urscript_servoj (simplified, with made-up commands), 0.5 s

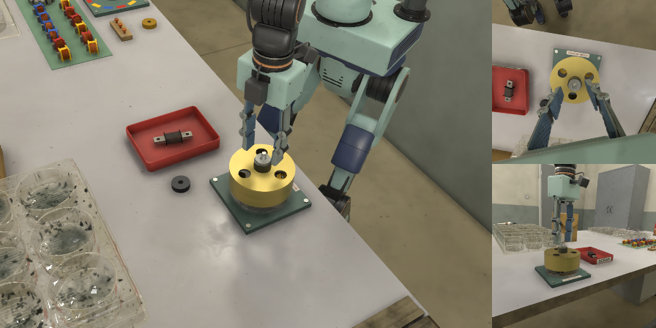R joints -8 29 6 101 -4 50 15, 512 109 135, 0 0 -100, -1 100 0, 52. Torso joints 319. Base. Camera 1084 451 755, -59 -39 -71, -59 80 5
servoj([-0.1432, 0.5055, 0.1017, 1.7611, -0.0657, 0.8785, 0.2649])
rq_move(160)
set_torso([0.319])
set_base([0.000, 0.000, 0.0000])

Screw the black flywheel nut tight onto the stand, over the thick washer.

servoj([0.1426, 0.5722, 0.2971, 1.6254, -0.1920, 0.9720, -0.6599])
rq_move(154)
